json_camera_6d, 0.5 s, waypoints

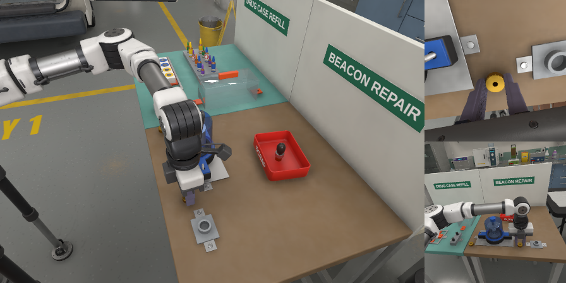R -58 126 629, -1 73 68, 36 64 -68, 26. Camera 1322, 1 -74 -68
{"arm": {"position": [-0.058, 0.126, 0.629], "rotation": [0.932, -0.243, 0.268, 0.362, 0.636, -0.681], "gripper": 0.026}}

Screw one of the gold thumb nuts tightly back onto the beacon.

{"arm": {"position": [-0.058, 0.109, 0.614], "rotation": [0.879, -0.321, 0.353, 0.477, 0.601, -0.641], "gripper": 0.015}}
